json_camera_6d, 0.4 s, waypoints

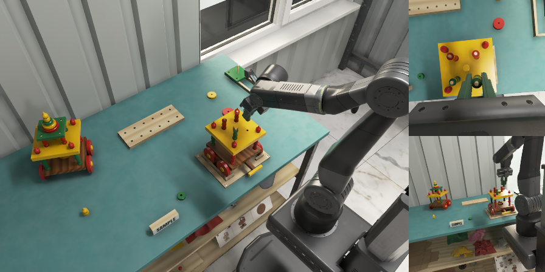R 159 -81 1210, -21 40 89, 80 -46 40, 18. Base. Camera 1131, 0 -65 -76
{"arm": {"position": [0.159, -0.081, 1.210], "rotation": [-0.567, -0.793, 0.223, 0.796, -0.457, 0.398], "gripper": 0.018}, "base": [0.000, 0.000, 0.000]}

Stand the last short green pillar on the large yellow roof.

{"arm": {"position": [0.165, -0.056, 1.234], "rotation": [-0.568, -0.791, 0.226, 0.796, -0.458, 0.396], "gripper": 0.010}, "base": [0.000, 0.000, 0.000]}
